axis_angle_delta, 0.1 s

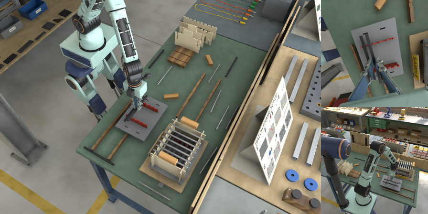R 423 -171 103, 0 -1 -100, 100 -1 0, 9. Base. Camera 928 -806 1231, -29 50 -82, 87 50 0

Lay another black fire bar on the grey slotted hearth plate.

position: 0.1 0.0 -0.4; rotation: 0.50 -0.87 0.00 0.5; gripper: 0.0
